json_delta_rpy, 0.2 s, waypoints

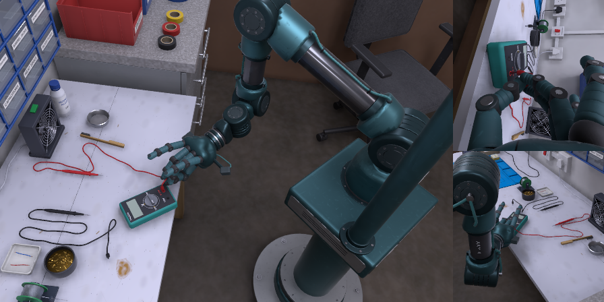R 364 447 817, -3 97 -25, 3 25 97, 0, tips 0 -13 144, 35 78 145, 12 -5 143, -12 -1 146, -35 78 145. Camera -127 763 1654, 43 -46 -77, -64 -76 9

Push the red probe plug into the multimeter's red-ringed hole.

{"arm": {"position": {"x": 0.0, "y": -0.1, "z": 0.0}, "thumb": {"thumb_x": 0.0, "thumb_y": 12.6, "thumb_z": -5.8}, "index": {"index_x": 0.0, "index_y": 0.5, "index_z": 0.5}, "middle": {"middle_x": 0.0, "middle_y": -3.0, "middle_z": -1.9}, "ring": {"ring_x": 0.0, "ring_y": -7.9, "ring_z": -3.7}, "little": {"little_x": 0.0, "little_y": -0.1, "little_z": 0.1}}}
